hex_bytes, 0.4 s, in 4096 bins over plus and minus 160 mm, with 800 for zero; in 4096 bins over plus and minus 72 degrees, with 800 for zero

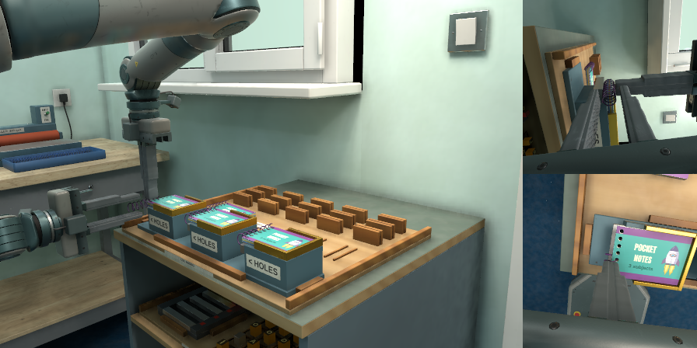R -252 264 983, 0 100 0, 69 0 -73, 0. L -283 285 953, 73 0 68, -5 -100 5, 29. Base. Camera 360, -1 23 97, 100 3 0

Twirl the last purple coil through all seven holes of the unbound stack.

800800800800800800FFF8008008007FD8017FBE52800800800
